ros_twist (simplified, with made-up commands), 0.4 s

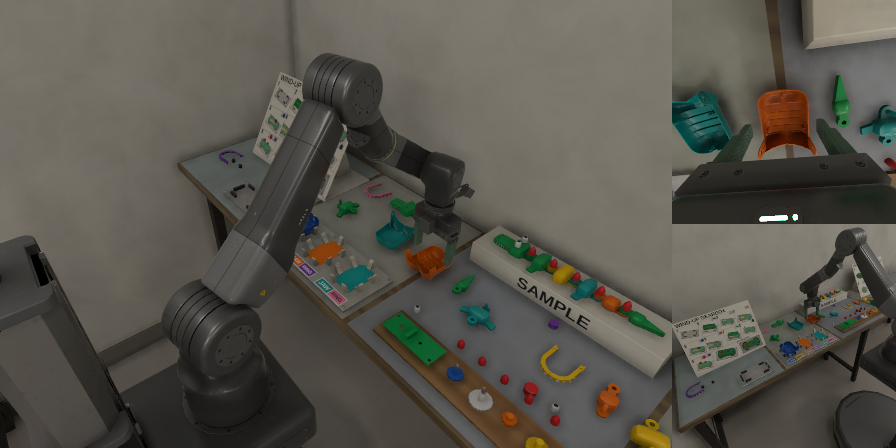R 646 47 60, 0 0 -100, -2 -100 0, 91. Base. Camera -70 -513 815, 47 64 -61, 80 -61 -1

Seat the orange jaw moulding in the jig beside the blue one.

twist: {linear: {x: -0.002, y: 0.000, z: -0.066}, angular: {x: 0.00, y: 0.00, z: 0.00}}
gripper: {position: 0.091}
cmd_vel: {linear: {x: 0.000, y: 0.000}, angular: {z: 0.000}}
